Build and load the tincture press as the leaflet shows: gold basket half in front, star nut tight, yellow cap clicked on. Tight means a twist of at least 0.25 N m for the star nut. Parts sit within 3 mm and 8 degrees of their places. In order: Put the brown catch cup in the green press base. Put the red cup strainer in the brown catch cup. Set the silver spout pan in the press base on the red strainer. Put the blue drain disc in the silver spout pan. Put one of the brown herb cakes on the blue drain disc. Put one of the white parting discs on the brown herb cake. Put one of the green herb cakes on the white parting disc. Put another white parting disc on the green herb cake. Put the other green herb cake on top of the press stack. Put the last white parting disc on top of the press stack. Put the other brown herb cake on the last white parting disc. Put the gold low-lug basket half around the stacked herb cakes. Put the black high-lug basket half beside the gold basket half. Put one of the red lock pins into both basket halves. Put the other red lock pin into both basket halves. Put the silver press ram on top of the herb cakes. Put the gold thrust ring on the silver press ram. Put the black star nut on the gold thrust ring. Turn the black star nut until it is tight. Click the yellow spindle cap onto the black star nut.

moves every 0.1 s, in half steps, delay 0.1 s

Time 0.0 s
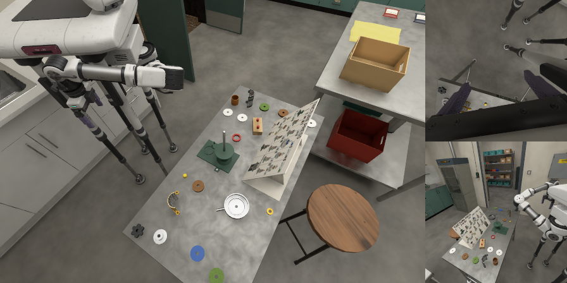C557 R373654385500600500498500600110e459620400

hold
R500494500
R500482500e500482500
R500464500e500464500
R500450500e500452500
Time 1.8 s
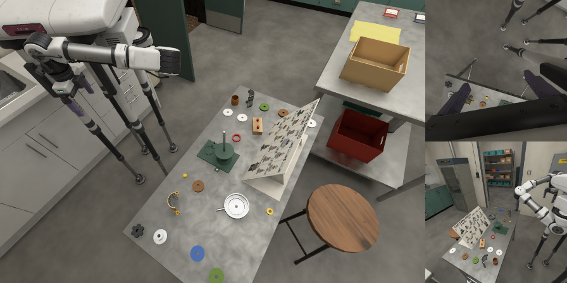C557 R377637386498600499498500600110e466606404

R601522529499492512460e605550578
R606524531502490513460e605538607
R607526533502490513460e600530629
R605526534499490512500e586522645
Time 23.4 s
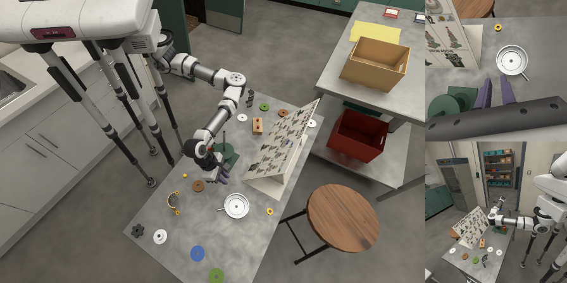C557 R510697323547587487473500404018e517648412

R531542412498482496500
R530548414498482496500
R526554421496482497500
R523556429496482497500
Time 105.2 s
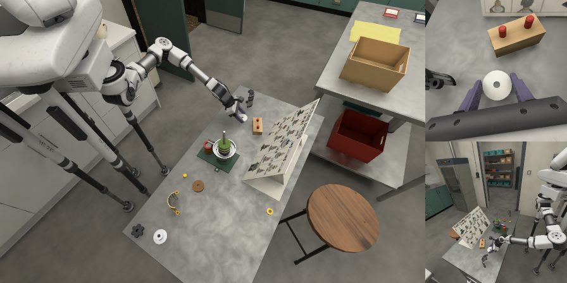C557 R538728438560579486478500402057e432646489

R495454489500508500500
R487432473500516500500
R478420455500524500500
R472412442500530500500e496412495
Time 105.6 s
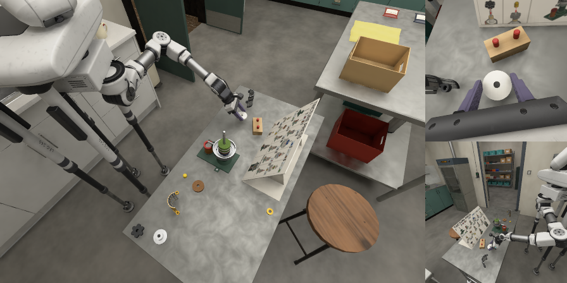C557 R536716433558579480468500405057e431635490

R469410437500532500500e496410491
R467410432500532500500e496418487
R466414430500532500500e492432488
R465416428500532500500
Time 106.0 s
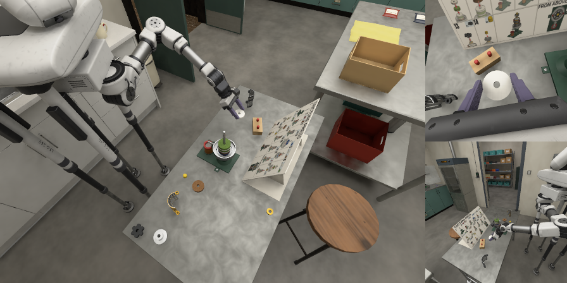C557 R529698419553579468448501415057e430618488

R467416427498532501500
R466416425498534501500
R466418425498534501500
R463420424500532500500
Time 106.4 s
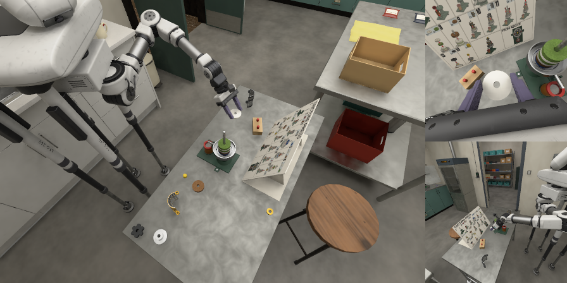C557 R522680404544579457429500429057e429612486

R464424422500532500500
R463428418500532500500
R465434419498530501500
R470452428498526501500
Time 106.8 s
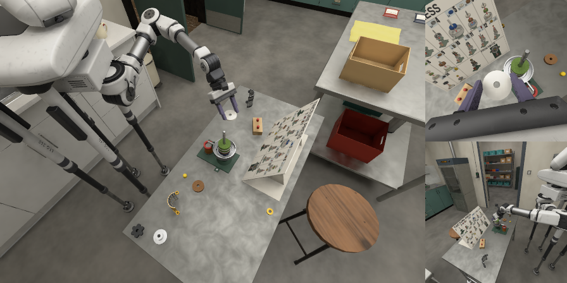C557 R514665388533579448416501446057e433610484

R479470443500520500500
R489486468
hold
hold
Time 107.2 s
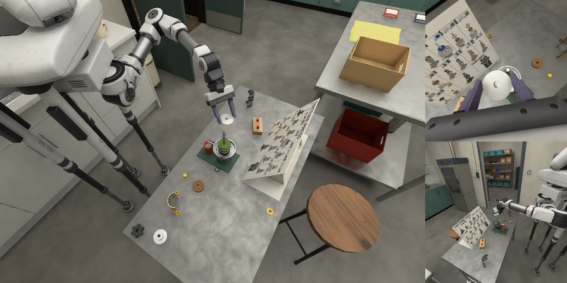C557 R512661380529579446411501454057e437610482

R500500500
R500500496
R495502480
R492504464e523504489
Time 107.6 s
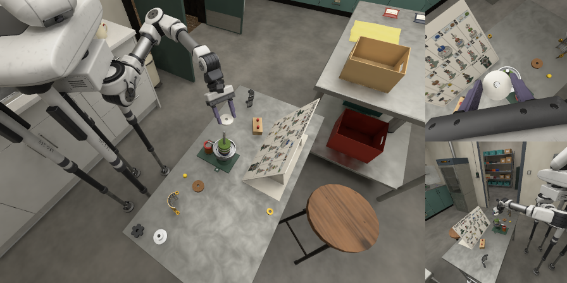C557 R511661379529579445411501454057e438609481

R491506458e531516490
R492508461
R492512470500502500500
R492518479
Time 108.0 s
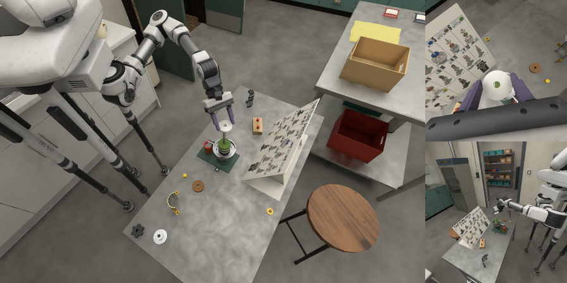C557 R509663371529579445411501454057e443610479

R497522488
R500522496
R500522500
R500524500
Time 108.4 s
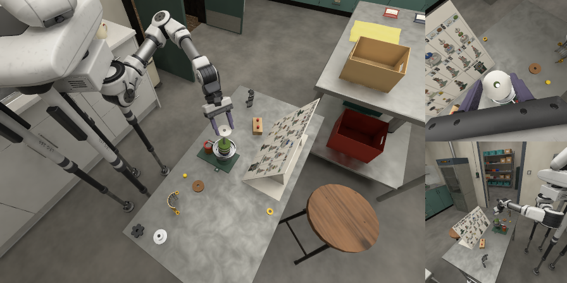C557 R509667369528579445411501455057e445611478

R501536502
R500548500
R500562500
R500570500
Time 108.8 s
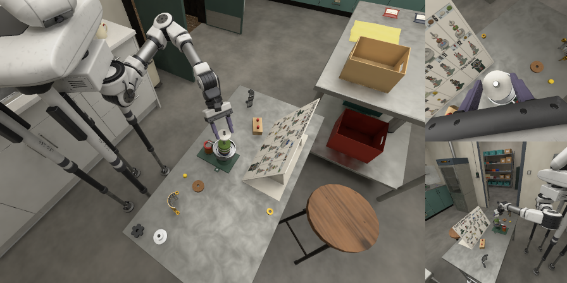C557 R509677369528579445411500455057e447614478

R501566502
R501554502
R501538502
R500526500500498500515
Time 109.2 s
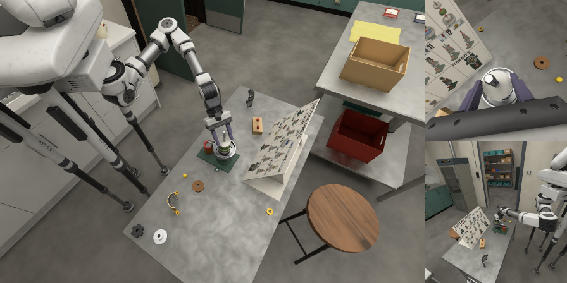C557 R509688369528579445411500455057e449619478

R502514499500498500510
hold
hold
hold
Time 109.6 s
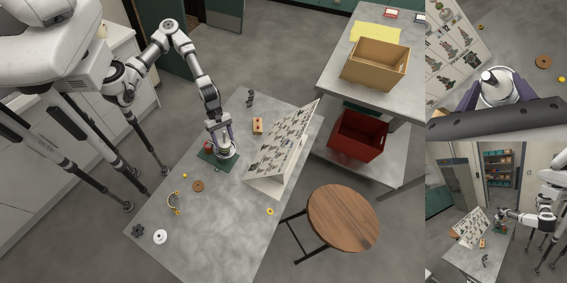C557 R509690369528579445411500454067e449619478

hold
hold
hold
R497486504
R491470509504500503510
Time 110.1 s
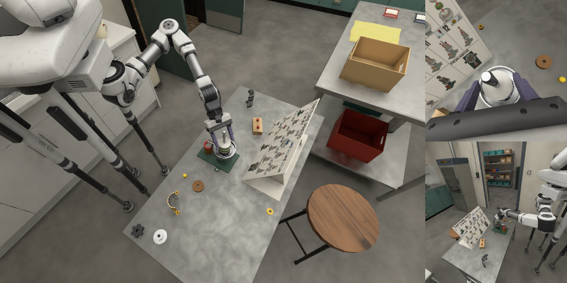C557 R509689369528579445411500454067e449619478

R474466524512500506500
R452472534518500509500
R435478527523504511500e475474508
R427484506523510511500e495486498
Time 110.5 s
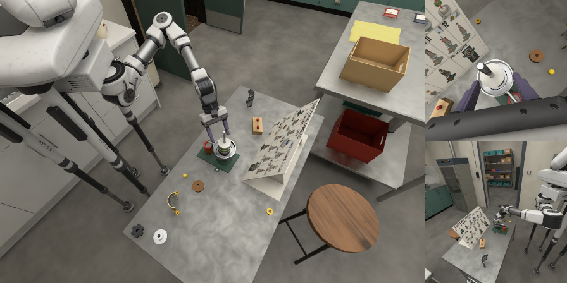C557 R500683375524586454411501455077e444612479

R428502475521516512500e530504483
R431518449520520508500e560514464
R442538426513524505500
R455552417506526504500
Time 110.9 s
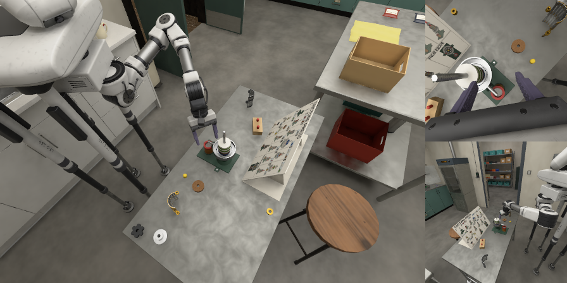C557 R487686366514592464406501467077e454613472

R467564414498526501500
R475570417493526499500
R478576422486522498500
R481580425480520496500
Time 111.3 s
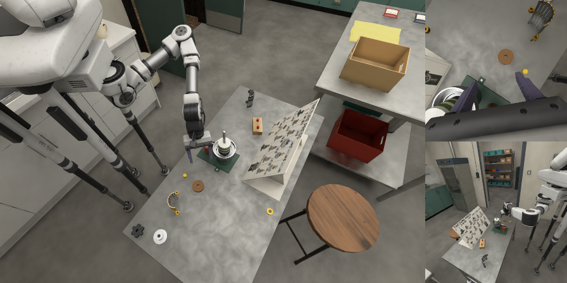C557 R480700348506591458401500485077e469622460

R481584429476516496500
R482582435472514498500
R485570447474510497500
R488552461479506497500
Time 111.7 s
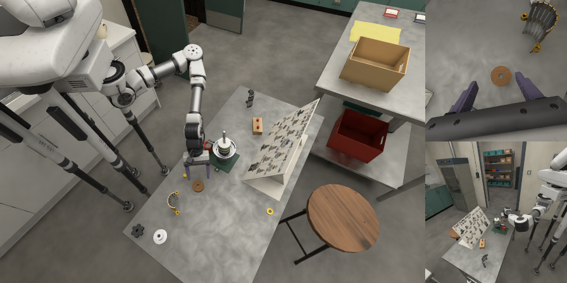C557 R476717335503582443400500495077e474642455

R494528478487502500500
hold
hold
hold
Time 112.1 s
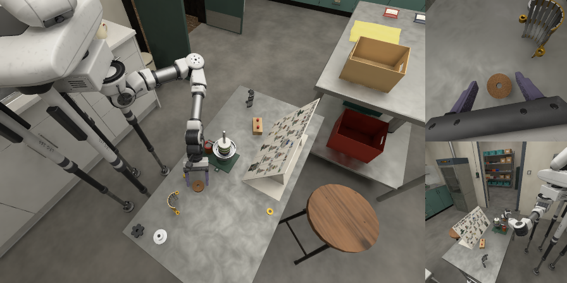C557 R475720332502579438400500496077e474648455

hold
hold
R498518501
R497534499
R497540499
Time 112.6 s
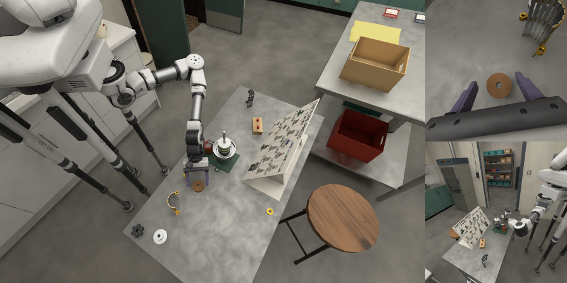C557 R475724332502579438400500496077e473651455

R500532500
R500518500
hold
hold
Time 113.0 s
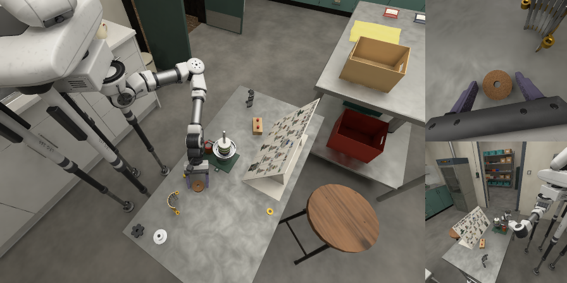C557 R475728332502579438400500496077e473654455

R500500500500500500471
hold
hold
hold
hold
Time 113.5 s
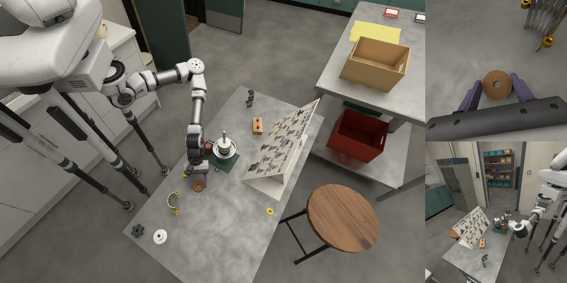C557 R475728332502579438400500496057e473654455

hold
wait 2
R500478504500498500500
R501452511500496500500
R507426528502490499500
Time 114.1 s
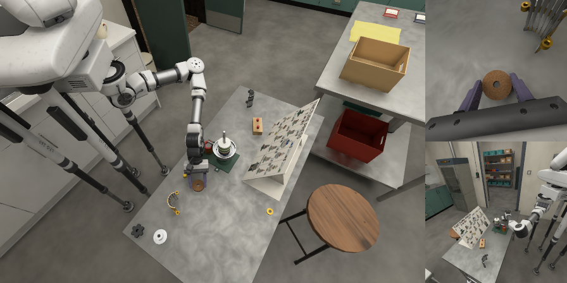C557 R475724333503579438400500495056e473651457

R510412544500486500500
R514404556500482500500
R514404562500482500500e448422558
R515404564500482500500e440418556
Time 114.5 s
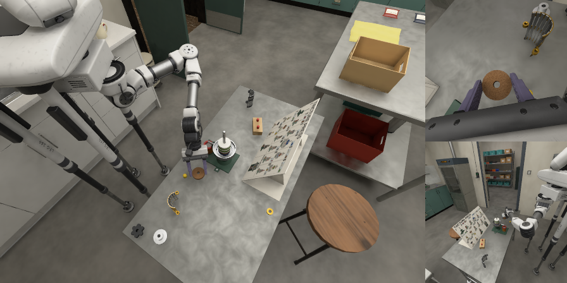C557 R478704344511579439401500483056e464638468

R518404565500484500500e431422555
R520406564500484500500e425428552
R524406564500482500500
R526408563500482500500
